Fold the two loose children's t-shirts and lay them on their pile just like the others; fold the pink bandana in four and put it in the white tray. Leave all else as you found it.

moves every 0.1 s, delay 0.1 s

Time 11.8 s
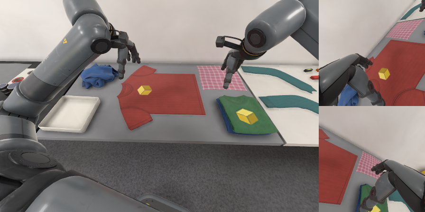C548 R563567347500600500535500594096t517487622i529606624m506607625r482607621e612545260 L470565356500600499466499406096t517513622i529394623m506393625r482393621e397570297 E520548

hold
B501500505
B504500519
L499500500 B507500537
R498501502 B510501553
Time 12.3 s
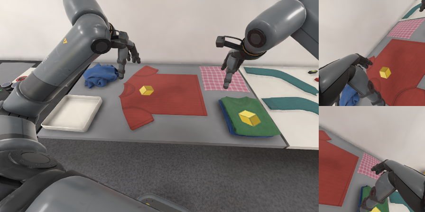C548 R563567347499600500535500594096t517487622i529606624m506607625r482607621e612546259 L470565356500600500466499406096t517513622i529394623m506393625r482393621e398570299 E520548

R497500502 L497501501 B512501563
B512501564
B511501560
B510501550
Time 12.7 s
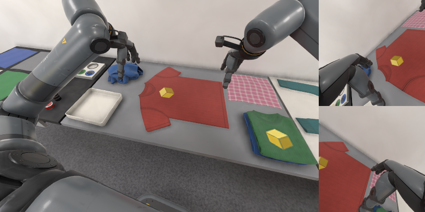C548 R563567347500600500534500594096t517487622i529606624m506607625r482607621e613545257 L470565356500600499466499406096t517513622i529394623m506393625r482393621e399570298 E520548

B508500537
L501500500 B504500518
R502500499
L503499498
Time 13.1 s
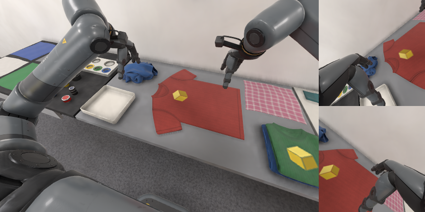C548 R563567347500600500535500594096t517487622i529606623m506607625r482607621e612545260 L470565356500600499466499406096t517513622i529394623m506393625r482393621e397570297 E520548

L502499499
R500500500
hold
hold
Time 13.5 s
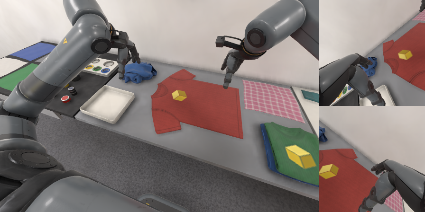C548 R563567347500600500534500594096t517487622i529606623m506607625r482607621e612545260 L470565356500600499466499406096t517513622i529394623m506393625r482393621e397570297 E520548

hold
R500499499
R500494500e500494500 L500494500e500494500
R500486500e500486500 L500486500e500486500
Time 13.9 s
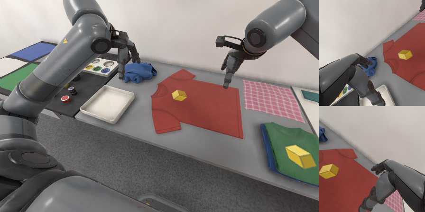C548 R563567347500600500534500594096t517487622i529606623m506607625r482607621e612546260 L470565356500600499466499406096t517513622i529394623m506393625r482393621e397570297 E520548

R500479500e500480500 L500479500e500480501
R500475499e499478501 L500475499e501478503
R500479500e500481501 L500478499e501481501
R500480500e500480500 L500480500e500480500
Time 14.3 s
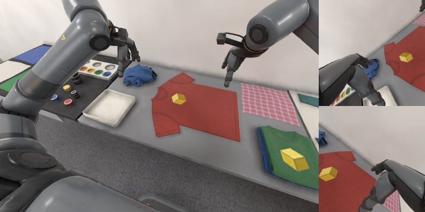C548 R563565347500600500535500594096t517487622i529606623m506607625r482607621e612545261 L470563356500600499466500406096t517513622i529394623m506393625r482393621e397570298 E520548

R500481500e500480500 L500481500e500480500
R500482500e500482500 L500483500e500482499
R500490499e501487499 L500490500e499487497
hold
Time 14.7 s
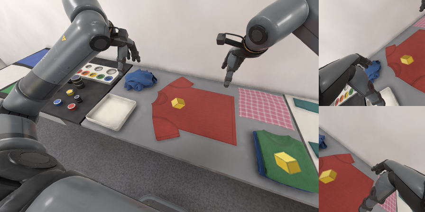C548 R563566347500600500534500594096t517487622i529606623m506607625r482607621e612546261 L470564356500600499466499406096t517513622i529394623m506393625r482393621e397570298 E520548

hold
hold
hold
hold
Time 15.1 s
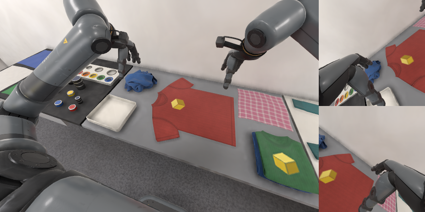C548 R563567347500600500534500594096t517487622i529606623m506607625r482607621e612545260 L470565356500600499466499406096t517513622i529394623m506393625r482393621e397570297 E520548

R500499500 E490501
E467503
E440505
E426506
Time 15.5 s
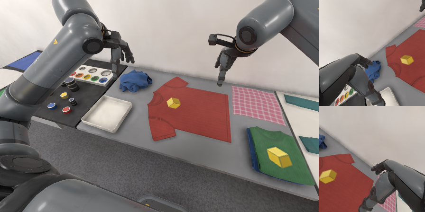C549 R554567352500600500527500596096t517487622i529606623m506607625r482607621e609545269 L460565354500600499473499404096t517513622i529394623m506393625r482393621e392569290 E515549

E434505
hold
hold
hold
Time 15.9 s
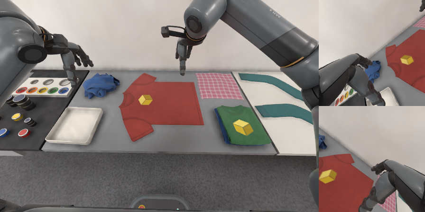C550 R522567362500600500503500600096t517487622i529606623m506607625r482607621e596545295 L430564341500600499498499400096t517513622i529394623m506393625r482393621e380569262 E501550

hold
hold
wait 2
R503503503t500501500i500499500m500499500r500499500 L503504505t500499500i500501500m500501500r500501500
R506507506t500502501i500498501m500497500r500497500 L506508511t500498501i500502501m500503500r500503500
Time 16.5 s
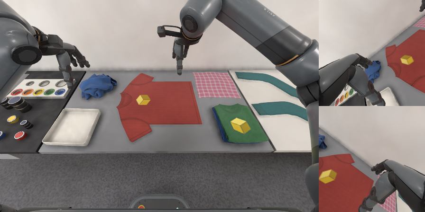C550 R519567362500600500501500600096t517487622i529606624m506607625r482607621e594545297 L428564339500600499500499400096t517513622i529394624m506393625r482393621e379569259 E500550

R510512510t500505502i500497501m500498500 L508512517t500492502i500504501
R513516513t500513503i499492502m500493500r500495500 L510517522t500496501i500504501
R515520516t500503501i500496501m500496500 L513522527t500496501r500503500
R516524518t500506501i500497501m500499500r500495500 L515525530t500497500i500503500m500503500
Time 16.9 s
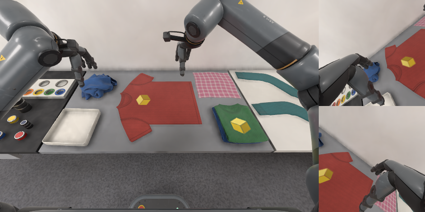C550 R524572367500600500501500600090t517495624i528600625m506602625r482602621e596547296 L432571348500600499500499400093t517507623i529399625m506396625r482396621e381569263 E500550

R516525518t500497499i500500499m500498500r500498500 L515526530i500503500m500505500r500505500
R517525518t500500499i500497499m500495500r500495500 L514526530t500496500i500505500m500505500r500505500
R516524517t500502499m500495500 L513526529t500497500i500504500m500505500r500505500
R514524515i500496500m500495500r500495500 L513526527t500495500i500505500m500505500r500505500
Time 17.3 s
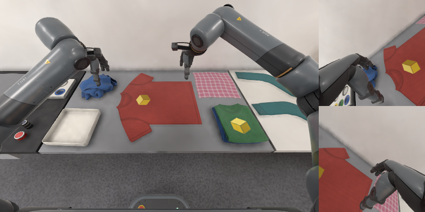C550 R531583375500600500501500600086t517496624i528597625m506598625r483597621e598551294 L438582361500600499500499400084t517503624i528404625m506401625r483402621e386572271 E500550

R513525515500499500500t500505500i500495500m500495500r500495500 L512526526i500504500m500505500r500505500
R512524515t500506501i500495501m500498500r501494500 L511526525t500495500i500504500m500505500r500505500
R512524514t500518501i499490501m500495500 L510526524t500496500i500504500m500505500r500505500
R511524512t500504500i500496500r500497500 L510525523t500495500i500505500m500505500r500505500
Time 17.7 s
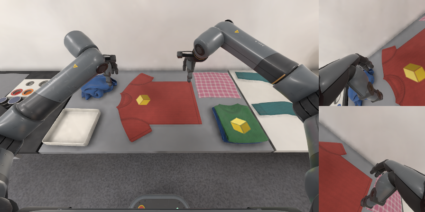C550 R536594382500600499500501600074t517502624i528592625m506594625r483591621e598555293 L443594372500600499500499400073t517498624i528409625m506407624r483408621e392576278 E500550

R510524511m500495500r500496500 L510524521t499495500i500505500m500505500r500505500
R510524511t500498499i500499499m500495500r500495500 L509524520t499495500i500505500m500505500r500505500
R509524510i500497499m500495500r500495500 L508525519501500500500t500496500i500505500m500505500r500505500
R508524510t500503500i500496500m500495500r500495500e495514500 L508525518t500496500i500505500m500505500r500505500
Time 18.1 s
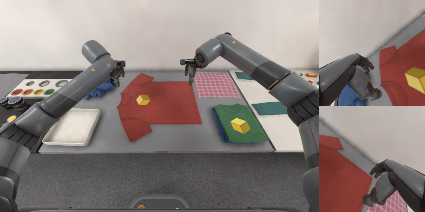C550 R541605387500600499500501600064t517507624i527587625m506587625r484586621e597559293 L447605381500600499500499400062t517492624i527415625m506413625r484414621e399579283 E500550

R506524509t500504500i500495500m500495500r500496500e495513500 L507524516t500496500m500505500r500504500
R506524508t500504500i499494500m500495500r500495500 L506524515t500496500m500501500r500505500
R505524507t500504500m500495500 L506525513t501485498i499508499m500504499r500503500
R505522507t500504500i500497500m500496500r500497500 L505523512t500497500i500503500m500504500r500503500
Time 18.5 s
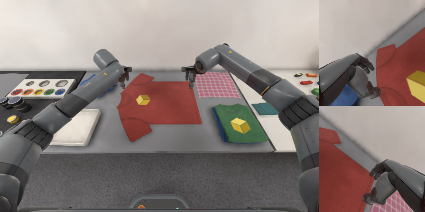C550 R544616391500600499500501600053t517511624i527580624m506581625r484581621e595564293 L451615389500600499500499400053t517488624i527419625m506417625r484419621e405581286 E500550

R504520506t499500500i500499500m500499500 L504520510t500494500i500505500m500504500
R503517504t500509499i500494500m500497499 L503516508t500495500i500505500m500505500r500502500
R502512502t500501500i500499500m500499500r500499500 L502512505t500502500i500499500m500502500
R500508501t500506500i500497500m500498500 L501508504i500498500
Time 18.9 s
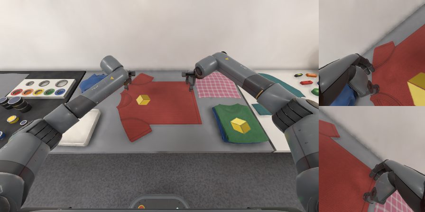C550 R546624393500600499500501600045t517516623i526576624m506578624r485579621e593567294 L452624393500600500500500400038t517479623i526426625m506423624r485422621e410583288 E500550

R500504500t500499500i500502500m500500501
R500501500 L500501500
Lm500499500
hold
hold
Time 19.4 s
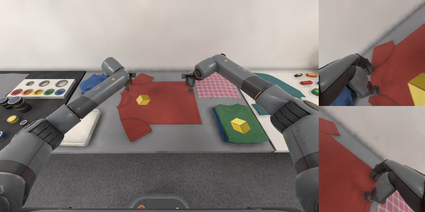C550 R546626394500600500500500600045t517516623i526578624m506578625r485578621e592568294 L452625393500600500500500400044t517484623i526423625m506422624r485422621e411584288 E500550

hold
R500501500 L501501500
R500504500 L502504500
R500506500 L503506500
R500506500 L503506500
R500506500 L502505500
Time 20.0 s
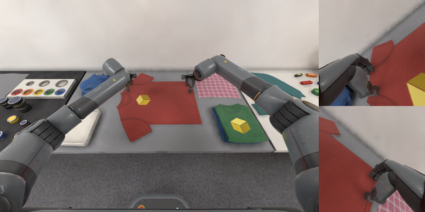C550 R546627394500600500500500600045t517516623i526578624m506578625r485578621e592568294 L453627394500600500500500400044t517484623i526423625m506422624r485422621e412585288 E500550

R500504499 L501504499
R500504499 L500504499
L500504500
L500503501
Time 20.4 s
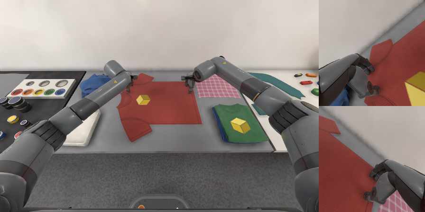C550 R546628394500600500500500600045t517516623i526578624m506577625r485578621e592569294 L454629393500600500500500400044t517484623i526423625m506422624r485422621e412585288 E500550

R500505500 L500503501
Rt500503500i500499500m500499500r500495500 L500504500t500496500i500502500m500501500r500504500
Rt501512498i500494499m500496499r501494500 L500505500t501487498i499507499m500503499r501506500
Rt501521497i499489499m500494499 Lt501478496i499512498m500506499
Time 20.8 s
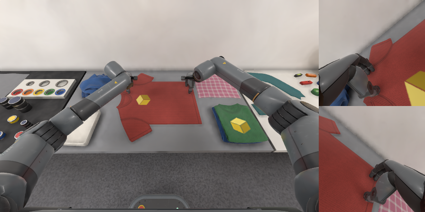C550 R546628394500600500500500600045t517516623i526577624m506577625r485577621e591569294 L454630394500600500500500400044t517484623i526423625m506422624r485423621e413586288 E500550

Rt502521496i499488499m500493499r500496500 Lt502478495i499512498m500507499r500504500
Rt502520495i499488498m500492499r500496500 L499505501t502482495i499511498m500507499r500504500
R501504499t501508498i499493499r501494500 L500504500t500494499i500506500m500505500r500505500
Rt499499501i500497500m500496500r501494500 Lt499502502i500502501r501506500
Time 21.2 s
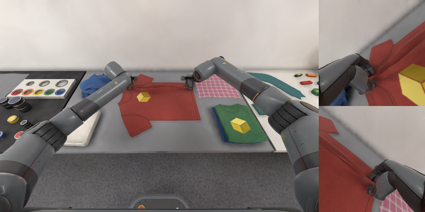C550 R545629394500600500500500600013t519538620i525565623m506569623r485571621e591569294 L454630394500600501500501400012t519461619i525436622m506430623r485429621e413586288 E500550

R500504499t499494503i500501501m500498501r501494500 L500504499t499507503i500499501m500501501r500505500
Rt499493503i500502501 L500505500t499507503m500501501r500505500
R500505499t499494502r500496500 Lt499506502i500498501
Rt499495502 Lt499505502
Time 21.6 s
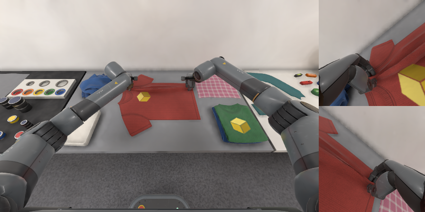C550 R546629394500600501500499600011t518537621i525563623m506565623r486564621e591569294 L454630394500600501500501400012t518464621i525438623m506433623r486436621e413586289 E500550

R501506500t499495501i500502501m500500501r500498500 Lr500502500
Lt500504501i500497501m500500501r500501500
Rt499493501i500504501m500503501r500504500 Lt500507501i500495501m500498501r500496500
R501506500t499490502i501507501m500506501r499509500 Lt500510501i501492501m500496501r499492500
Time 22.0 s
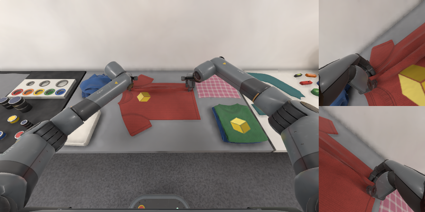C550 R546629394499600501500499600015t517533622i525563624m506565624r486561621e591569295 L454630394500600501500501400015t517467622i525437624m506433624r486438621e413586289 E500550

Rt500490501i501508501m500507501r499510500 Lt500510502m500495501r499491500
Rt500490501i501507501m500506501 Lt500509501i501493500
R500506500t500491501i500505501m500505501 L499505500t499508501i500495500m500496500
Ri500504501 Lt499507501i500496501
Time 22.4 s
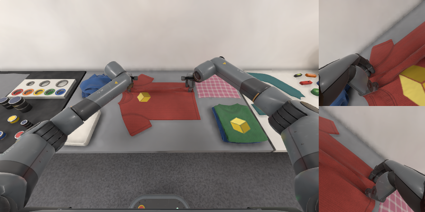C550 R546628394499600500500500600029t517524623i526570624m506570624r485571621e591569295 L454630394500600501500501400028t517475623i526429624m506430624r485429621e413586289 E500550

Rt499494501m500504501 Lt499506501i500497501
R500506500t500503500i500499500m500499500r500495500 L499506500t500501500r500503500
Rt501511498i500494499m500497499r501494500 L499506500t501489498i500504499m500503500r500504500
R500505500t501519496i499490498m500494499 Lt502479495i499510498m500506499
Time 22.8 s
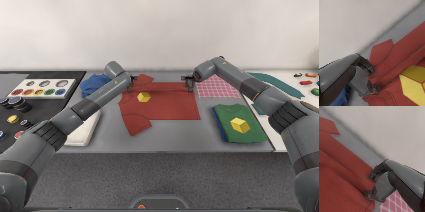C550 R545628394499600500500500600034t517522624i526571625m506572625r485569621e591569295 L454630394500600500500500400034t517478623i526427625m506427624r485430621e413586289 E500550

Rt502521494i499489497m500494498 Lt503470491i499516496m500509498
Rt502522492i499487496m500493498r500498500 Lt503472489i499517495m500510497r500502500
R501504500t501513496i499492498m500495499r500497500 Lt502483493i499512497r500504500
R500504500t500503500i500496500m500498501r500497500 Lt501494499i499507499m500504500r500505500
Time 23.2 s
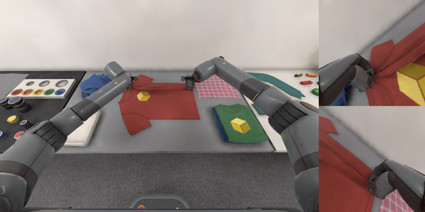C550 R545629394499600500500500600003t518543618i525561622m506564622r486565621e591569294 L454630394500600500500500400000t519454617i525438622m506436622r486433621e413586288 E500550

Rt500499501i500498500r500497500 Lt500501502i500503500m500502501
R501505499t500497502i500499500r500496500 L500505500t499504502i500502500r500504500
Rt500496502i500500501 Lt499505502r500504500
Rt499495502i500501501m500500501 Lt499506503i500500501m500500501
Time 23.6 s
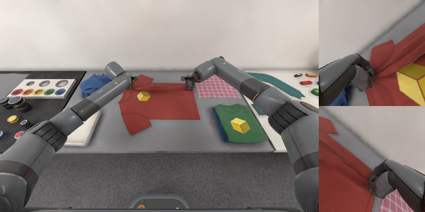C550 R545629394499600501500499600005t518540620i525560623m506563623r486561621e591569294 L454630394500600501500501400001t518456620i525439623m506438623r486439621e413586288 E500550

Rt499495502 Lt499506503i500499501
R501506500t499495502m500501501 Lt500506502i500498501m500499501
Rt500494502i500503501r500502500 Lt500507502i500497501m500498501r500497500
Rt500493501i500504501m500502501r500505500 Lt500509501i500496501m500497501r500494500
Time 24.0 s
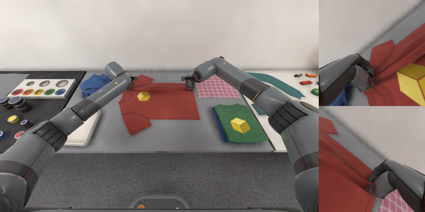C550 R546629394499600501500499600009t517536622i525560624m506563624r486559621e591569294 L454630394500600501500501400006t517462622i525439624m506438624r486441621e413586289 E500550

R501506500t500492501i500505501r499506500 Lt499509501m500497501
Rt499492501m500503501 Lt499509501i500496501m500497501r500496500
Rt499493501i500504501 Lt500508501i500496501m500497501
R501506500t500500501i500501500m500501500r500495500 Lt500500501i500499500m500499500r500505500
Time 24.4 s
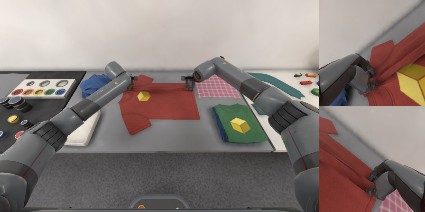C550 R546628394499600500500500600017t517531623i525563624m506564624r486565621e591569295 L454630394500600501500501400016t517469623i525437624m506436624r486435621e413586289 E500550

Rt500508498i500496499m500498499r501494500 Lt501492499i500503500m500502500r501506500
Rt501516496i499492498m500496499 Lt501485496i499507498m500504499
R501506501500500499500t502519494i499490497m500495499 L499506501t502481493i499510497m500505498
R500505500t503522491i499487496m500493498r500499500 Lt502480492i499511496m500506498r500502500
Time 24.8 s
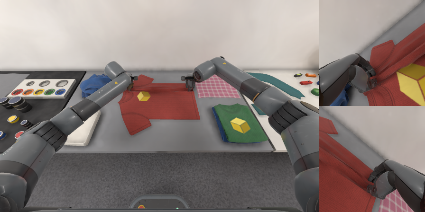C550 R546629394499600500500500600009t517537622i525561624m506563623r486560621e591569295 L454630394500600501500501400009t517464622i525439624m506438624r486440621e413586289 E500550

Rt503520491i499488495m500494498r500498500 Lt502487495
R500505500t503522489i499485495m500493498 L498505499t503480490i499512495m500506498
Rt503523489i499485494m500493498r500498500 Lt503478489i499514495m500507498r500501500
Rt504524488i499484494m500492498r500498500 Li499515494r500501500
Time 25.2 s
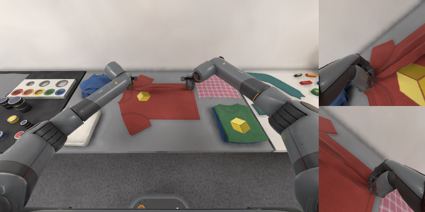C550 R545629394500600501500499600000t517542620i525558623m506559623r486558621e591569294 L454630394500600501500501400000t517456620i525441623m506441623r486442621e413586289 E500550

R500506500t504525487i499483493m500491497r500497500 L499505500t504478489i499516494m500507498r500502500
Lt504477488i499517494m500508497r500502500
Rt504525487i499482493 L499506500r500502500
Rr500499500 Lt504476488i499518493m500508497r500502500
Rt504526487 Lt504475487m500508497
Ri498481492m500490496r500499500 Lr500502500
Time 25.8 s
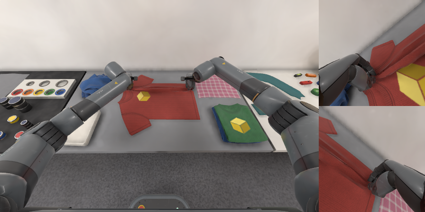C550 R545629394500600501500499600000t517542621i525558624m506559624r487555621e591569295 L454630394500600501500501400000t517456620i525442624m506443623r487445621e413586289 E500550

R500506500 Li498518492m500509496
Rt504527486r500499500
R500505500 L499505500
R501502500r500499500 L498503500
R501498500 L498498500
R501493500 L497493500
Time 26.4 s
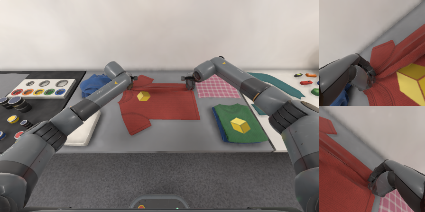C550 R546628394500600501500499600000t517543621i525558624m506559624r487554621e591569294 L454630394500600500500500400000t517456620i525442624m506443623r487447621e413586288 E500550

R502486500499500500500 L498486501
R503479501m500489496 L499479501
R502476502 L499475501
R501475502i498480492 L499474502
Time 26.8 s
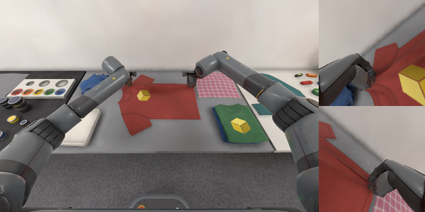C550 R547621394500600500500500600000t517543621i525558624m506558624r487553621e593566294 L453623394500600500500500400000t517456620i525442624m506443623r487447621e412584289 E500550

R501473502501500500500r500499500 L500473503501500500500
R501471503502500500500t504528485i498480491m500489495 L500471503503500500500
R500468504504499500500i498480491 L500468504504500500500
R500466505505500500500r500499500 L500465505505500501500
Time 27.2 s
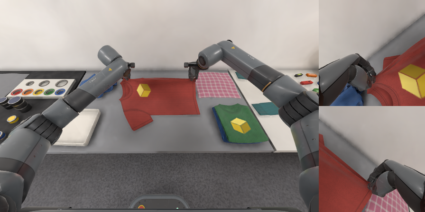C550 R547609395500600502500498600000t517542621i524558625m506558625r487553621e594561294 L453611395500600503500503400000t517456620i525442624m506443623r487447621e411580290 E500550

R500464507505500500500 L500463507505500501500
R499462509505500500500 L499462508504500500500e498484507
R500462510504500500500 L499462509504500500500
R501462510504500500500 L500462509505500500500
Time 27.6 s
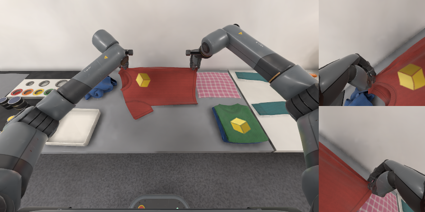C550 R546593399500600510500490600000t517542621i524558625m506558625r487552621e595556295 L453594399499600510500510400000t517456620i525442624m506443623r487447621e410575293 E500550

R500462510505500500500 L500462510505500500500
R499463511505500500500 L499463510505499500500
R499465511505500500500e493492505 L499465510505499500500
R499467511506500500500e494493504 L500467511506500500500
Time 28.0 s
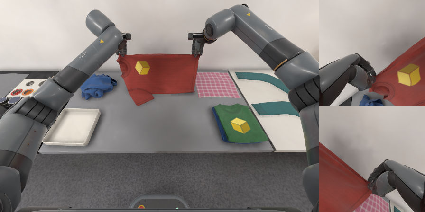C550 R546577404500599517500483599000t517543621i524558625m506558625r487552621e593550297 L453578403499599517501517401000t517456620i525442624m506443623r487447621e412569297 E500550

R501470512506500500500 L500469512506500500500
R500470513507500500500 L500471512506500500500
R500472514507500500500 L501471513507500500500
R500472515507500500500 L500472515507500500500
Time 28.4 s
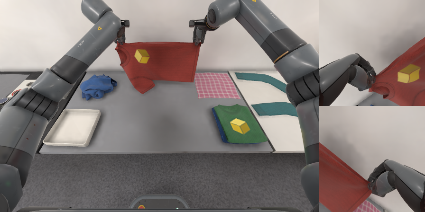C550 R546564409500597526500474597000t517543621i524558625m506558625r487552621e590547299 L453566409499597526501526403000t517455620i525442624m506443624r487447621e414563300 E500550

R501473516507500500500 L500473516507500500500
R500474517507500500500 L501474517507500500500
R500476516507500500500 L500477516507500500500
R500480514506500500500 L500480514506500500500
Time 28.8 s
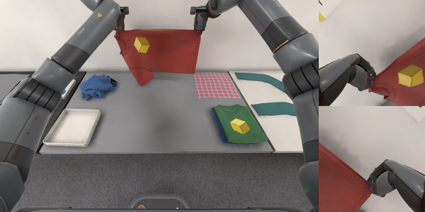C550 R546553417499594535500465594000t517543621i524558625m506558625r487552621e586542301 L453554417499594535500535406000t516455620i525442624m506443624r487447621e418558303 E500550

R500485511505500499500i498479491 L500485511505500500500
R500489508 L500489508504500500500t505475487
R500493505502500500500 L500493505
hold
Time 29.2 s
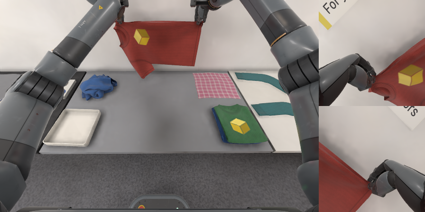C550 R546547422500592540499460592000t517543621i524558625m506558625r487552621e582539303 L453548422500591541500541409000t516455620i525442624m506443624r487447621e421554304 E500550

Li498519492
hold
Lr500501500
Lm500510496
